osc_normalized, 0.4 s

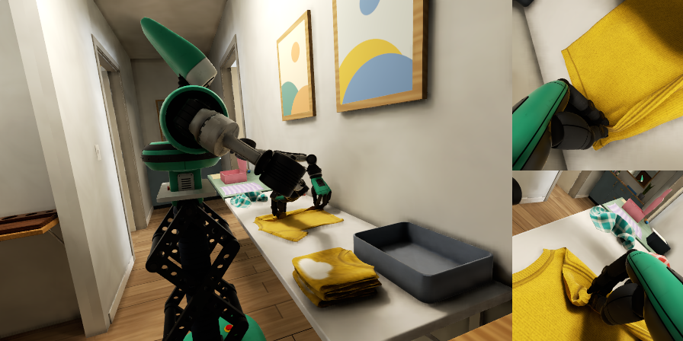R 342 35 24, -5 28 -96, -18 94 29, 0, tips 14 47 121, 21 55 125, 5 56 126, -13 50 122, -28 52 110. L 553 55 24, -2 29 -96, -7 95 29, 0, tips 15 -42 125, 22 -52 126, 2 -49 125, -12 -47 122, -28 -49 109. Base. Camera -28 -964 408, 28 95 -16, 95 -29 -9

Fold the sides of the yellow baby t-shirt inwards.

[-0.001, 0.007, 0.010, -0.129, -0.024, -0.027, 0.32, -0.022, -0.291, 0.093, 0.005, 0.196, 0.046, -0.002, 0.139, 0.030, 0.006, 0.095, 0.000, 0.002, 0.104, 0.000, 0.010, 0.010, 0.012, -0.130, -0.012, 0.000, 0.25, -0.027, 0.352, 0.111, 0.015, -0.252, 0.050, -0.003, -0.178, 0.027, 0.000, -0.135, 0.001, 0.007, -0.123, -0.003, 0.000, 0.000, 0.000]
